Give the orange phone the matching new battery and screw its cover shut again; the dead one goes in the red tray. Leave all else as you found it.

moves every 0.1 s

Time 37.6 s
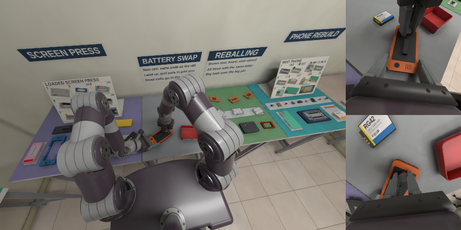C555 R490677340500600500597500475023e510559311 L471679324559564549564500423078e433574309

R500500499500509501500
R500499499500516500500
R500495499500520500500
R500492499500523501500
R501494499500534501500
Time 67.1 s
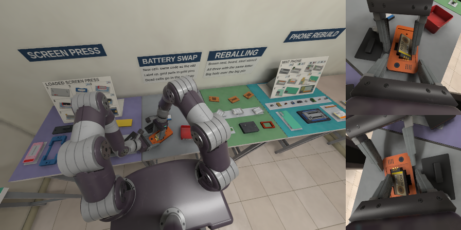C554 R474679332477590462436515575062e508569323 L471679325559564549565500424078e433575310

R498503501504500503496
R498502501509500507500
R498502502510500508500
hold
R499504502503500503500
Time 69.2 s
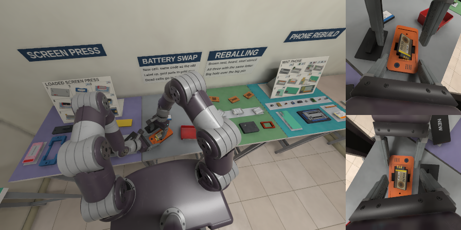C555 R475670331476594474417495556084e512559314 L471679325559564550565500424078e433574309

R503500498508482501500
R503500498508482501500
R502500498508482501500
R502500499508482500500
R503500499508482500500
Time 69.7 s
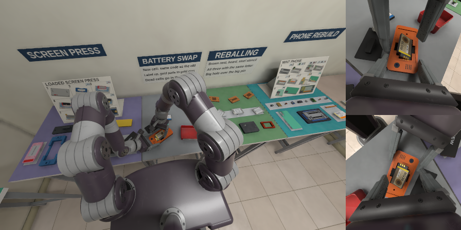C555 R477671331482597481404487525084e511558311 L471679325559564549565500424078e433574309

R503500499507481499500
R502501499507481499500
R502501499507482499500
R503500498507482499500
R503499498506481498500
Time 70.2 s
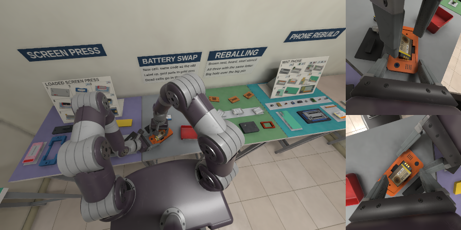C555 R478671331488599487401487493084e509556308 L471679325559564549565500424078e433574309

R502500499506481498500
R502500499506481498500
R503500498505481498500
R503500498505481498500
R502500499505481497500
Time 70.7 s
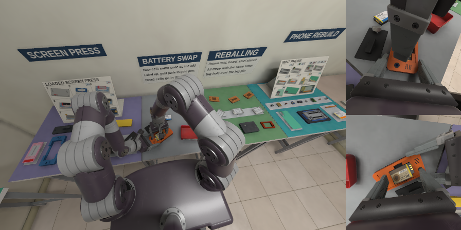C555 R479671330495600495411494455084e508556305 L471679325559564549565500424078e433574309

R502500499505482497500
R502500499504483497500
R502501499503487498500
R502503499502492499500
hold
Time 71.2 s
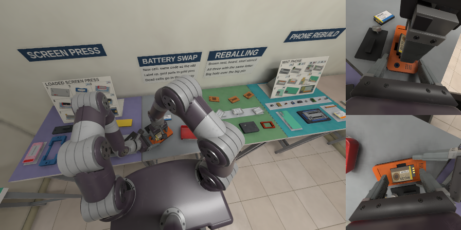C554 R480672330499600500424500435084e507556304 L471679325559564549565500424078e433574310

hold
hold
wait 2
R501505497
R501511496500499499500
R501513497
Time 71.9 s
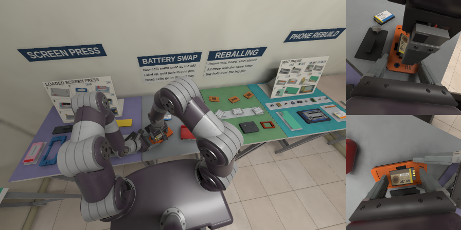C554 R480676329500600500424500435084e505557304 L471679325559564549565500424078e433574310

R500511498
R501507499
hold
hold
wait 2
R500499499501500500477
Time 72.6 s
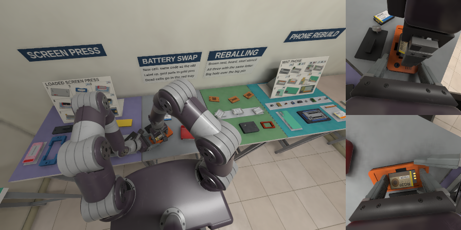C554 R480678329500600500424500435084e504560306 L471679325559564549565500424078e433574310

hold
hold
hold
L502500501
R500498498 L502502501
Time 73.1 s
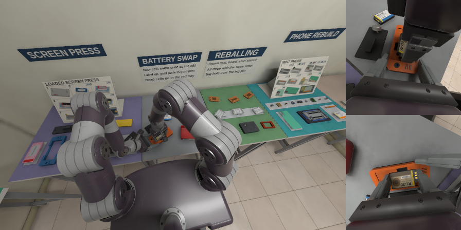C554 R480678329501600501424501435069e504559305 L471679324558565549565500424078e433574309

R500497499
R499496499499500501500
R499495499
R499494499
R499492499
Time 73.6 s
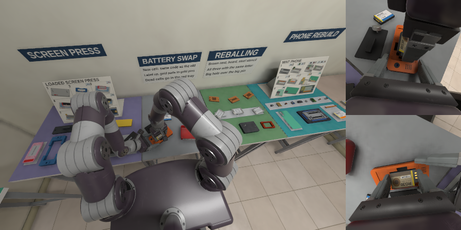C554 R480677329501600501424501435069e504558305 L471679325558565549565500424078e433574310

R499491499
R500491499
R501492499 L502500501
R501494500
hold
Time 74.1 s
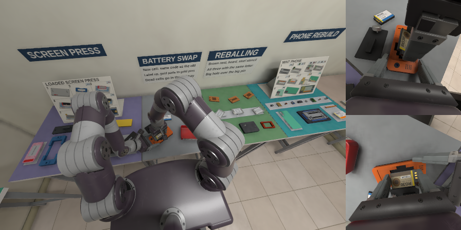C554 R480673329500600500424500435069e506556303 L471679325559564549565500424078e433574310

hold
hold
R502491499500501500500e501493498
R506483500499502499500e502492499 Le502500498
R518484501496507497500
R531492502493512496500
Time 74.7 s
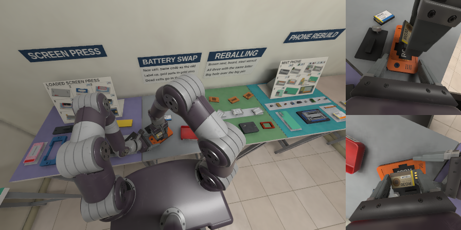C554 R481670330501600499423500437069e509553303 L471680325559564549565500424078e433575309

R538496504491515495500
R540499504490516494500
R540500504490516494500
R540499503490516495500
R540499503489516495500
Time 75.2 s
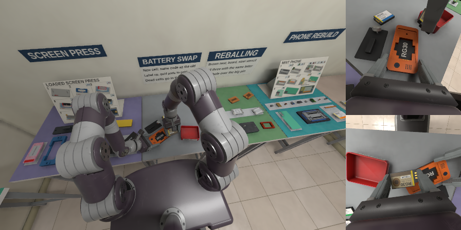C555 R502668332507598479407499462069e517554311 L471680325559564549565500424078e433575309

R539499503489516496500
R539499504489516496500
R539499503490516497500
R538499503490515498500
R534499503490514498500
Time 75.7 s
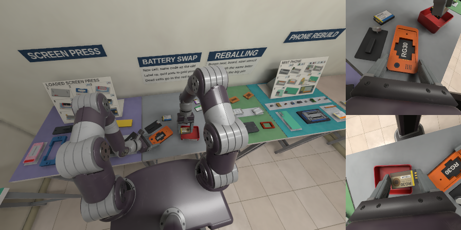C555 R522668334503591459400499490069e529557320 L471680325559564549565500424078e433575309

R525501502492510498500
R515504501495506499500
R507503500498503499500e505504509 Le500501500
R503501499
hold
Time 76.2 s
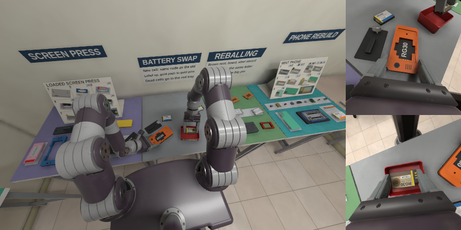C555 R529669335500588452400500501069e534561326 L471681325559564549565500424078e433576309

hold
hold
R499505499
R499512499
R499518499500500501500
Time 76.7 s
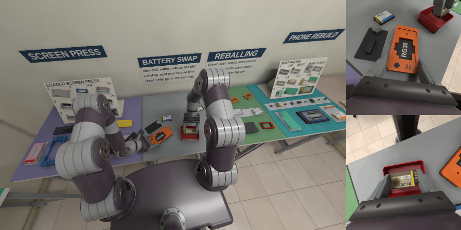C555 R529673335500587451400500501069e534563327 L471681325559564549565500424078e433576308

R499520500
R499518500
R499513499
R500509499
R500506499
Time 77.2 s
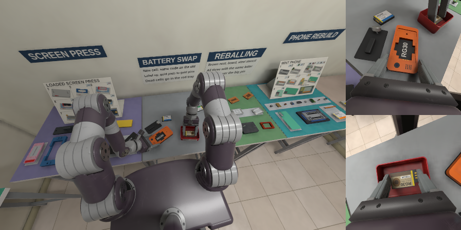C555 R529680335499587451400500501069e533569331 L471681325559564549565500424078e433576308

R500503499
R500501500500500500510
R500500500500500500506
R500499499
R500498499
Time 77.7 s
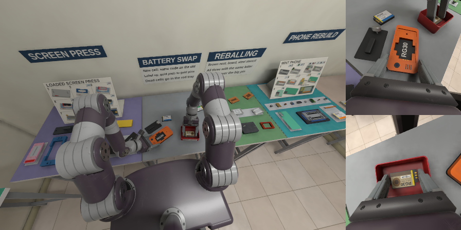C555 R529682335499587451400500501075e533570331 L471681325559564549565500424078e433576308

hold
hold
hold
R500490499
R500480500
R502472504502496501500
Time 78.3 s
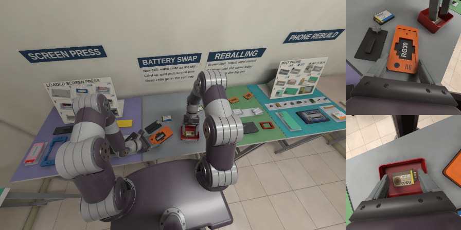C555 R529676336499588452400499501075e534567330 L471681325559564549565500424078e433576308

R505471509504490502490
R507479514505486503500
R508490518506484503500
R509498519507482503500
R509500519507482504500
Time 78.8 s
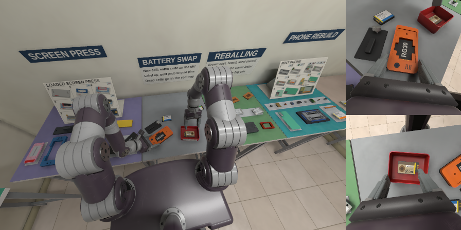C555 R532669344505592462404495473067e534560325 L471681325559564549565500424078e433576308

R509500519507482503500
R509500519506482502500
R509500519506482501500
R509501519506481501500
R509500519506481500500
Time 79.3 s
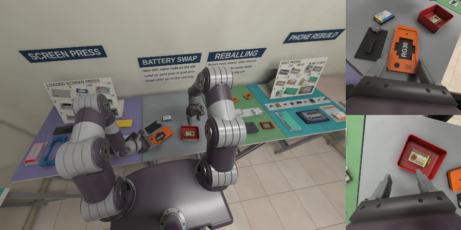C555 R537670355512596474418495443065e535561326 L471681325559564549565500424078e433576308

R509500519505481499500
R509500519504481499500
R509500519504481498500
R509499519504481498500
R509500519504481497500
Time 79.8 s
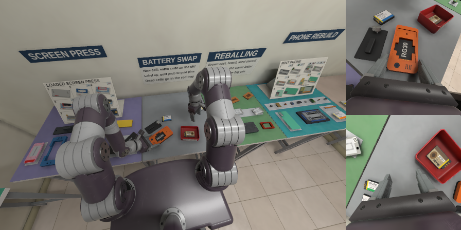C555 R542670365521597487442501418065e535562327 L471681325559564549565500424078e433576308

R510500519503481496500
R509500519502481496500
R509499519502482495500
R510499519502482495500
R510499519501481494500
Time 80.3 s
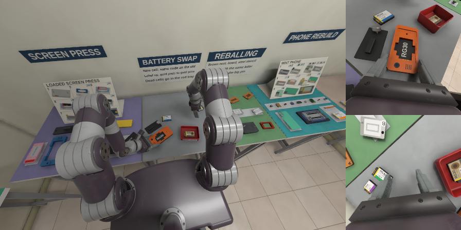C555 R547671376530595498473507404065e534564329 L471681325559564549565500424078e433576308

R509499519501481494500
R509499518500482493500
R509498518500482493500
R509498519500482492500
R509499519499482492500
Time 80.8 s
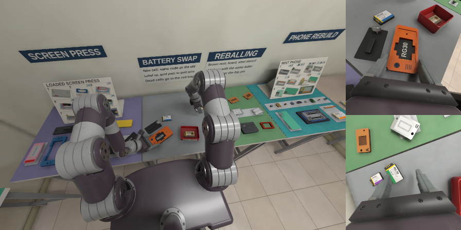C555 R551671386541591510507507401065e534568332 L471681325559564549565500424078e433576308

R509499518499483491500
R509499517498484491500
R509500518498484491500
R508502516499485492500
R505506511500489495500
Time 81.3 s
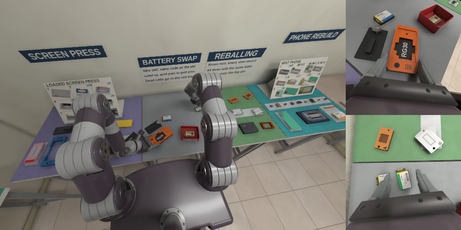C555 R555671395549585519534501406065e533573335 L471681325559564549565500424078e433576308

R503509505500494497500
R501507502
hold
hold
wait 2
R499505499500499500491
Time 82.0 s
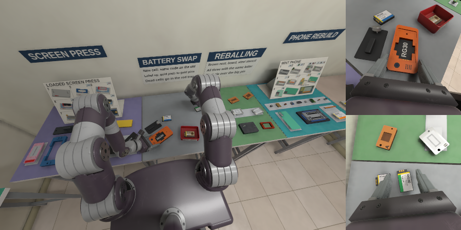C555 R556674396550584521539500408065e533575336 L471681325558564549565500424078e433576308

R499510499500498500500
R499513498500498500500
R499513499
R499512499
R499509499
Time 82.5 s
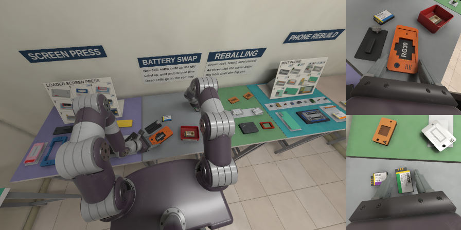C555 R556680396550584522541500409056e532579338 L471681325559564549565500424078e433576308

R500505499
R500502499
hold
hold
R500499499500500500477
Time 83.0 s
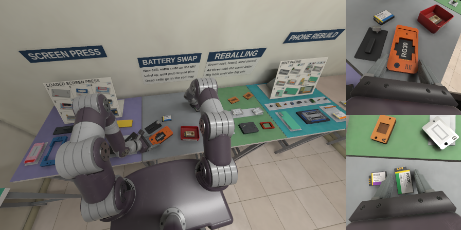C555 R555682396549584522541500409056e532581338 L471681325559564549565500424078e433576308

hold
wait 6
R499499499
hold
hold
hold
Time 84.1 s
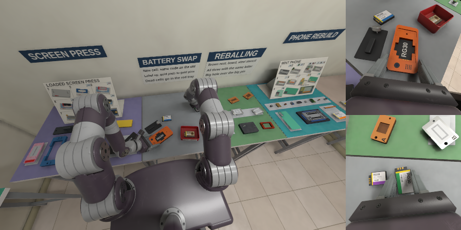C555 R555682396549584522541500409042e532581338 L471681325559564549565500424078e433576308

R500489499
R500480499
R497473497502502502500
R494474494503505504500
R489481491505509507500
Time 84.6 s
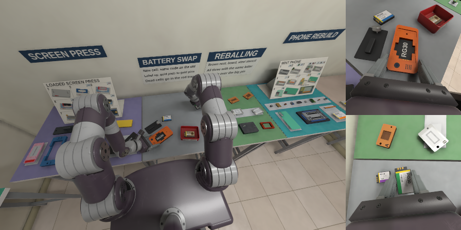C555 R554672395547585523537505407042e532573335 L471681325559564549565500424078e433576308

R485490488507512510500
R483497487508514511500
R482499487508515512500
R482500486507514512500
R483499487506514512500
